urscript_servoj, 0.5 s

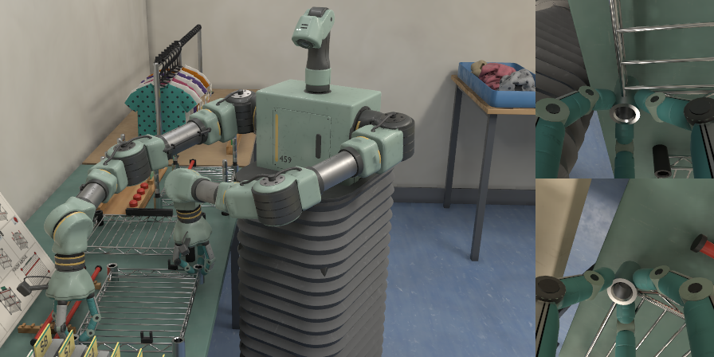R joints 80 19 -88 43 -117 81 -24, 707 -195 63, 20 12 -97, -88 -40 -24, 21, tips 0 -19 146, 14 9 145, -17 11 146. L joints 80 -13 -99 89 -121 98 38, 321 -168 61, -16 1 -99, 82 -56 -14, 21, tips 0 19 146, 15 -9 145, -16 -10 146. Torso joints 274. Base. Camera 1455 767 850, -79 -51 -35, -54 84 0
servoj([1.3933, 0.3314, -1.5301, 0.7485, -2.0486, 1.4123, -0.4197]) # right
rq_move(217) # right
set_thumb([0.000, -0.019, 0.146]) # right
set_index([0.014, 0.009, 0.145]) # right
set_middle([-0.017, 0.011, 0.146]) # right
servoj([1.3985, -0.2236, -1.7234, 1.5473, -2.1126, 1.7191, 0.6562]) # left
rq_move(218) # left
set_thumb([0.000, 0.019, 0.146]) # left
set_index([0.015, -0.009, 0.145]) # left
set_middle([-0.016, -0.010, 0.146]) # left
set_torso([0.274])
set_base([0.000, 0.000, 0.0000])

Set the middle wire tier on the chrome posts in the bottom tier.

servoj([1.4913, 0.5111, -1.5548, 0.9988, -2.1284, 1.5208, -0.0553]) # right
rq_move(245) # right
set_thumb([0.000, 0.004, 0.132]) # right
set_index([-0.012, -0.007, 0.126]) # right
set_middle([0.010, -0.008, 0.126]) # right
servoj([1.5641, -0.0877, -1.7026, 1.7259, -1.9933, 1.7625, 0.3391]) # left
rq_move(245) # left
set_thumb([0.000, -0.004, 0.133]) # left
set_index([-0.012, 0.004, 0.127]) # left
set_middle([0.011, 0.009, 0.125]) # left
set_base([0.000, 0.000, 0.0001])
